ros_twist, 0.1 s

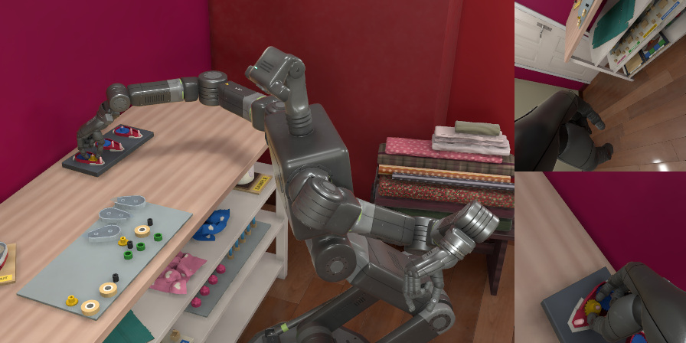R 634 -476 862, 0 1 -100, 99 -13 0, 10, tips 16 30 124, 15 66 126, 7 44 71, -10 40 63, -22 40 58. L -121 463 921, 11 40 -91, -97 26 0, 12, tips 15 -27 124, 16 -65 126, 7 -44 74, -10 -40 66, -21 -39 59. Base. Camera 401 1533 1941, -13 -85 -51, -99 16 -1

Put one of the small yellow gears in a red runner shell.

right_twist: {linear: {x: -0.004, y: 0.002, z: 0.035}, angular: {x: 0.00, y: 0.00, z: 0.00}}
right_gripper: {position: 0.014}
right_thumb: {thumb_x: 0.000, thumb_y: 0.000, thumb_z: 0.000}
right_index: {index_x: 0.002, index_y: -0.010, index_z: -0.010}
right_middle: {middle_x: 0.000, middle_y: 0.000, middle_z: 0.000}
right_ring: {ring_x: 0.000, ring_y: 0.001, ring_z: 0.011}
right_little: {little_x: 0.000, little_y: 0.000, little_z: 0.000}
left_twist: {linear: {x: 0.000, y: 0.000, z: 0.000}, angular: {x: 0.00, y: 0.00, z: 0.00}}
left_gripper: {position: 0.012}
left_thumb: {thumb_x: 0.000, thumb_y: 0.000, thumb_z: 0.000}
left_index: {index_x: 0.000, index_y: 0.000, index_z: 0.000}
left_middle: {middle_x: 0.000, middle_y: 0.000, middle_z: 0.000}
left_ring: {ring_x: 0.000, ring_y: 0.000, ring_z: 0.000}
left_little: {little_x: 0.000, little_y: 0.000, little_z: 0.000}
cmd_vel: {linear: {x: 0.000, y: 0.000}, angular: {z: 0.00}}
